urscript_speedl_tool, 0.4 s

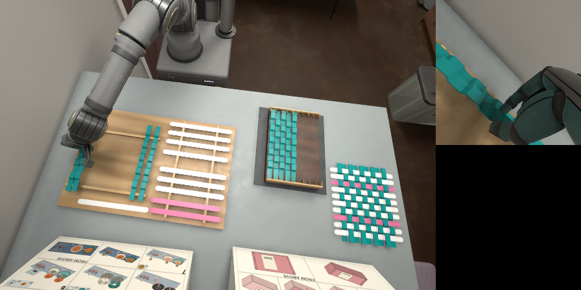R -379 632 202, 0 100 0, -99 0 14, 5, tips 13 27 104, 13 52 105, 5 37 60. Base. Camera 690, 4 94 33, 100 -5 0

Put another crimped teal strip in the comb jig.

speedl(in_tool([-0.015, -0.094, -0.066, 0.00, 0.00, -0.44]), a=5)
rq_move(250)
set_thumb([0.000, 0.000, 0.000])
set_index([0.000, 0.000, 0.000])
set_middle([0.000, 0.000, 0.000])
set_base([0.000, 0.000, 0.000])
